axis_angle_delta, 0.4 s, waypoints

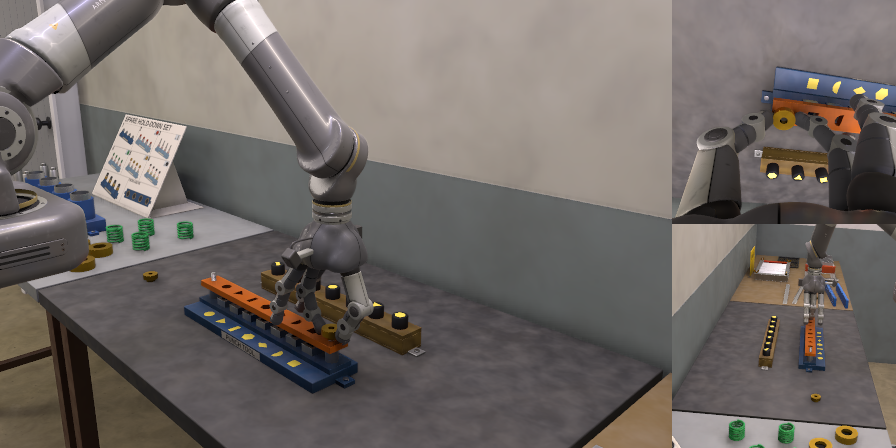R 456 -251 941, -1 1 -100, -6 100 1, 25, tips 0 -25 176, 30 94 176, 0 23 178, -30 98 175. Camera -182 -915 1382, 67 69 -29, 71 -70 0

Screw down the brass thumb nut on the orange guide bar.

position: 0.1 0.1 0.1; rotation: -0.04 -0.10 -0.99 4.5; gripper: 3.5; thumb: 0.0 -0.5 0.0; index: 0.0 0.0 0.0; middle: 0.0 0.5 -0.1; ring: 0.0 0.2 0.0
